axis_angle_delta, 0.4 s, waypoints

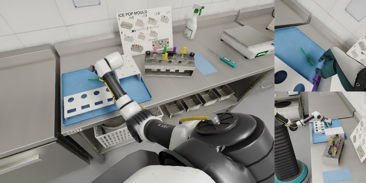R 640 -229 982, 14 6 -99, 98 -12 13, 13, tips 15 27 124, 15 66 125, 6 44 74, -10 40 66, -22 39 60. Base. Head -35 52. Camera 54 -47 1553, 50 -36 -79, -58 -81 0

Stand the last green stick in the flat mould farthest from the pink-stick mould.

position: 2.6 0.0 -1.9; rotation: 0.49 0.16 -0.86 25.9; gripper: 1.3; thumb: 0.0 0.0 0.0; index: 0.0 0.0 0.0; middle: 0.0 0.0 0.0; ring: 0.0 0.0 0.0; little: 0.0 0.0 0.0
base: 0.0 0.0 0.0
head: 0.1 -0.2
